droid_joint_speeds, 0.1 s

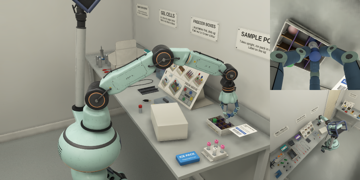R joints 20 47 58 4 60 68, 625 -227 89, 12 -3 -99, 1 -100 4, 18, tips 0 -17 146, 15 9 146, -14 8 146. Torso joints 259. Base. Camera -263 -1127 813, 33 84 -43, 93 -38 -4

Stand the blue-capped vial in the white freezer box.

[0.00, 0.10, 0.03, 0.01, -0.13, -0.01, 0.98, 0.000, 0.000, 0.000, 0.000, 0.000, 0.000, 0.000, 0.000, 0.000, 0.000, 0.000, 0.000, 0.00]
